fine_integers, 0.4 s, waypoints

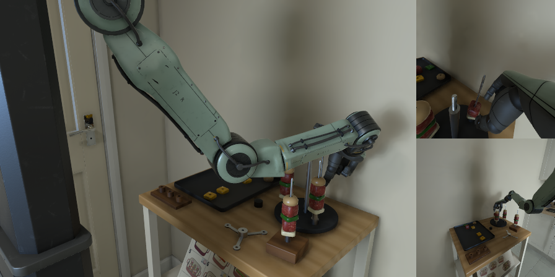R 687 -156 123, -7 34 -94, 98 20 0, 27, tips 20 24 149, 20 89 150, 8 53 89, -14 48 79. Base. Camera -253 -614 584, 65 69 -32, 73 -69 -1
68741,-15645,12270,-18081,-22081,-3189,2745,1979,2406,14877,1995,8854,14988,819,5269,8917,-1362,4843,7925,0,0,0

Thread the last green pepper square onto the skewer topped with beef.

68571,-15996,20867,-20486,-20461,-3291,2767,1972,2437,14876,1961,8876,14979,817,5249,8887,-1362,4844,7963,58,-2,-2
